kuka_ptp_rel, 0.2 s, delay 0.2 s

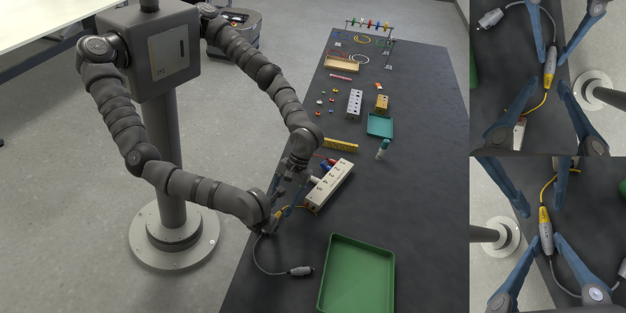R joints 59 19 -47 49 -136 101 73, 671 -134 19, -3 48 -88, 100 4 -1, 27. L joints 71 1 -71 43 -127 89 -76, 668 -62 51, 2 -35 -94, -100 -5 0, 44. Camera 954 -698 872, -45 59 -67, 77 64 5

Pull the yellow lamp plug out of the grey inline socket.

R: GRIP(1.0)
L: PTP_REL {A1 -0.28, A2 -1.03, A3 0.01, A4 -1.93, A5 0.24, A6 -0.85, A7 -0.65}
L: GRIP(42.3)
